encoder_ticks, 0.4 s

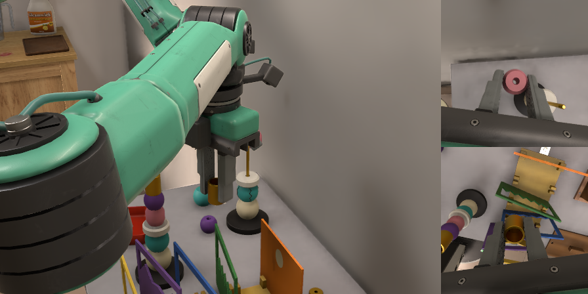R joints 102 53 -95 113 -82 92 -150, 529 -253 198, -1 0 -100, 49 -87 0, 23. L joints 110 14 -119 99 68 -55 -94, 667 -13 145, 57 -10 -82, -18 -98 0, 28. Torso joints 491. Camera 344 -905 590, 25 86 -44, 96 -29 -2
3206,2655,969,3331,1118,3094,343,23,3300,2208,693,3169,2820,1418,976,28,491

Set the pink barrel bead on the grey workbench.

3207,2655,969,3331,1119,3095,343,0,3224,2236,634,3199,2675,1451,1063,23,490
